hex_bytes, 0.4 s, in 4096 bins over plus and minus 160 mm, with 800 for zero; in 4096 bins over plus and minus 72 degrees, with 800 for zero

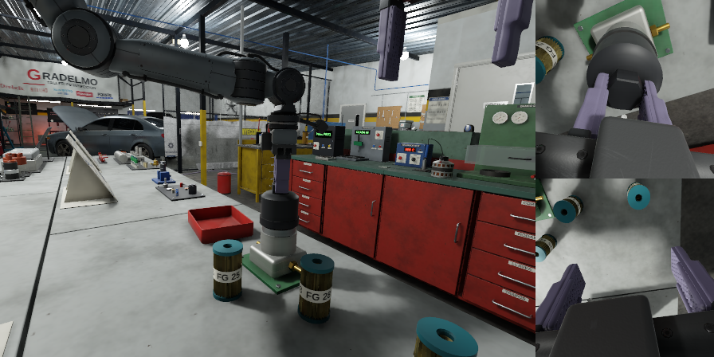R 171 -73 285, 1 100 0, 59 0 -81, 94. L 33 123 577, 0 100 0, -5 0 100, 35. Base. Camera 323, 1 18 98, 100 -3 0

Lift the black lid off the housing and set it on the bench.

6F8559A8F80A8647500838308065DC7FF808B0EBB3800800800
